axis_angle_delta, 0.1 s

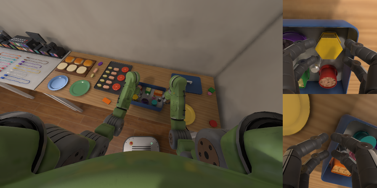R 428 -212 124, 0 0 -100, -10 99 0, 3, tips 18 -10 146, 18 9 146, -18 9 146, -18 -9 146. L 493 55 93, 1 0 -100, 29 96 1, 50, tips 19 33 146, 18 -33 146, -18 -33 146, -18 33 146. Base. Head 0 60. Camera 99 -1 820, 49 0 -87, 0 -100 0

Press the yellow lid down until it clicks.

right position: 0.0 0.0 0.0; rotation: -1.00 -0.01 -0.06 0.1; gripper: 0.3; thumb: 0.0 0.0 0.0; index: 0.0 0.0 0.0; middle: 0.0 0.0 0.0; ring: 0.0 0.0 0.0
left position: 0.0 0.0 0.2; rotation: -0.72 0.69 -0.04 0.6; gripper: 5.0; thumb: 0.0 0.0 0.0; middle: 0.0 0.0 0.0; ring: 0.0 0.0 0.0
